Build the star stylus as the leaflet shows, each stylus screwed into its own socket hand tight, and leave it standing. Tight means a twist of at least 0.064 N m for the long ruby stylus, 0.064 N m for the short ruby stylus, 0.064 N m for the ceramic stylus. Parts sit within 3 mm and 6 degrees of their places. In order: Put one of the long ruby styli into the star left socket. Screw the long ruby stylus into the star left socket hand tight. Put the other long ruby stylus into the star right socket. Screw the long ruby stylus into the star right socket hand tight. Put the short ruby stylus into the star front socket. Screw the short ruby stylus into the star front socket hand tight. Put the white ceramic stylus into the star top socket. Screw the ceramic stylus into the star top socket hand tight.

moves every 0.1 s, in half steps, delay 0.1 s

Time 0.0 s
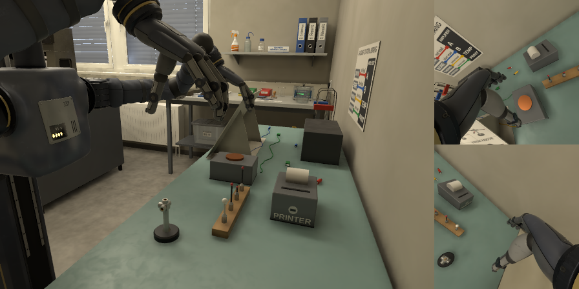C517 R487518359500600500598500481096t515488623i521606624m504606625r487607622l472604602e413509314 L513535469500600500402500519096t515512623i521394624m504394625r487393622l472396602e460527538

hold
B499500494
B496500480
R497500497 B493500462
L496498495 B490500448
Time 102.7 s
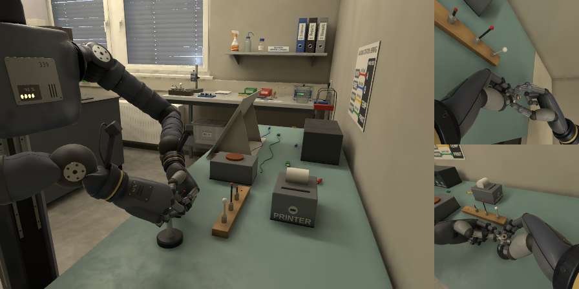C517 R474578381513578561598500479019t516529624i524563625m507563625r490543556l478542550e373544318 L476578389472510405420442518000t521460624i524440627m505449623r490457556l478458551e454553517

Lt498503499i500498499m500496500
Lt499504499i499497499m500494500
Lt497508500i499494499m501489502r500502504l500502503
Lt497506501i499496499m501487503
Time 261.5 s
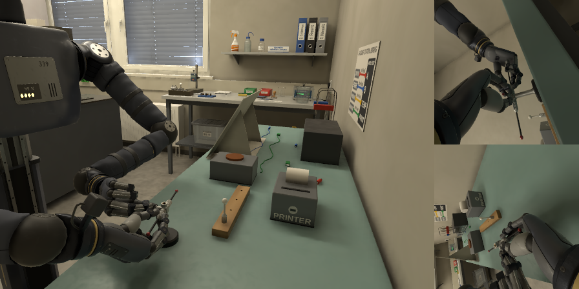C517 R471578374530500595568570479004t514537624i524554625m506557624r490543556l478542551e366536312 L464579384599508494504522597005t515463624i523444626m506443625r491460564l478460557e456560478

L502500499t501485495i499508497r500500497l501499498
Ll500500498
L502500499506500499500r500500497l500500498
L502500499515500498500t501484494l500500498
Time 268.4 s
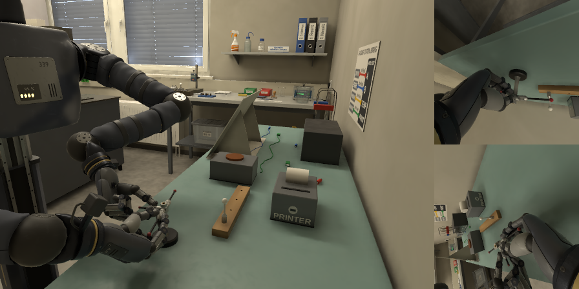C517 R471578374530500595568570479004t514537624i524555625m506556624r490543556l478542551e366536312 L464578383597508477518414547000t521460624i524443626m505449624r490457556l478459551e470535463

L500502500519502496500t497496499i499503499m500501500e498486480
Lt499501500i500499500m500499500
Lt499503500i500497500m500497500
Lt498504500i500497500m500495500
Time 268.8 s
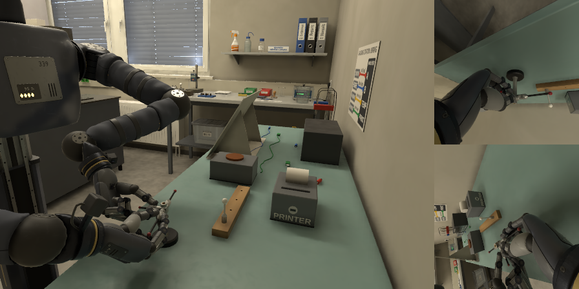C517 R471578374530500595568570479004t514537624i524555625m506556624r490543556l478542551e366536312 L464578383597508477516408537001t523461624i525442626m505449624r490457556l478459551e469532459

Lt498505500i500496500m500494500
Lt496508500i499494499m501488501r500502504l500501501
L501502502t495506501i499496500m501487502r500501503l501502505
Li499498500r500502507l500501504
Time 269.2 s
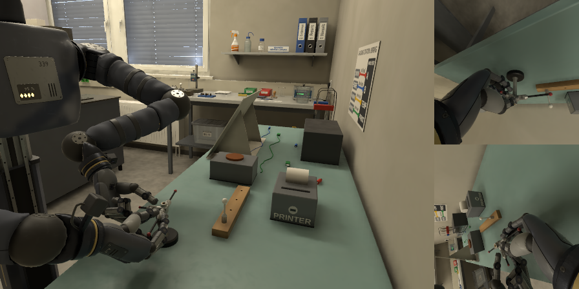C517 R471578374530500595568570479004t514537624i524555625m506556624r490543556l478542551e366536312 L464578383597508477516408537014t519468624i524437625m505440624r490458557l478459552e469533459

Lt497501500m501498501r500501504l500501503
L502500499499498498500l500500502
L501502497497490490500r500500502
L500504496496484484500m500501500l501500502
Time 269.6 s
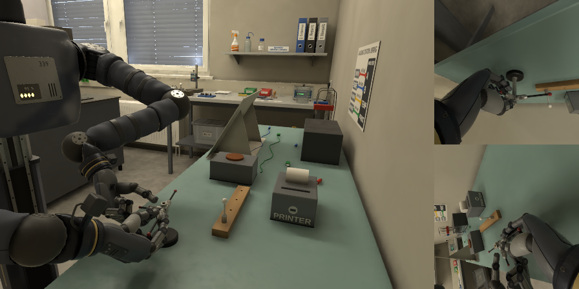C517 R471578374530500595568570479004t514537624i524555625m506556624r490543556l478542551e366536312 L464578383598507479514408537019t516470624i524436626m507435625r490460562l478460556e469533459

L501502497498488488500r500500502
Lr500500502l500500502
Lr500500502l500500502
hold
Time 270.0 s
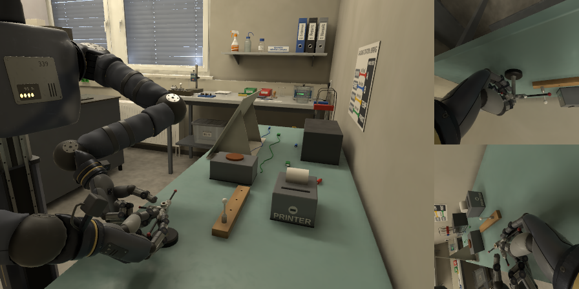C517 R471578374530500595568570479004t514537624i524555625m506556624r490543556l478542551e366536312 L464578383599499486505408539019t516470624i524436626m507436625r490460565l478461558e466535454

Lt499502500i500499500m500499500
hold
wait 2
L496500500
L474500503
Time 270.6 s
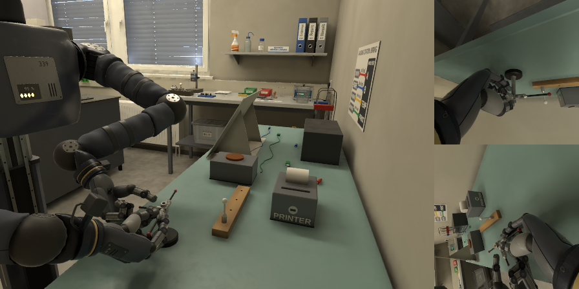C517 R471578374530500595568570479004t514537624i524555625m506556624r490543556l478542551e366536312 L464578383599500485505408539022t515472624i524435626m507435625r490460566l479461559e466535454

L455498509498498501500
L462482526493492504500
L484464541487486505500
L522448552482480508500
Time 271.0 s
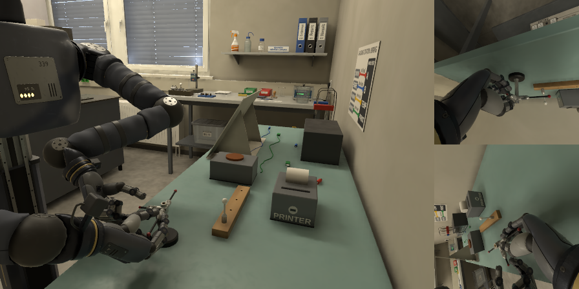C517 R471578374530500595568570479004t514537624i524555625m506556624r490543556l478542551e366536312 L457577386599501488506409542022t515472624i524435626m507435625r490460566l479461559e465537453

L552440556478476510500i500499500
L557450541473470513500
L552468524468464516500
L544486505464460518500
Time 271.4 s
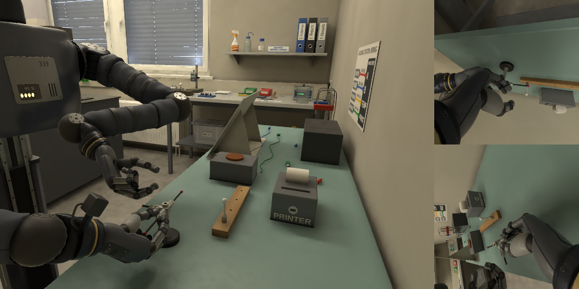C517 R471578374530500595568570479004t514536624i524554625m506556624r490543556l478542551e366536312 L465565398600508505504418557022t515472624i524434626m507435625r490460566l479461559e470535464

L538496495462460519500e496514509
L535502489461460517500
L537502488461458517500
L537502488462460519500
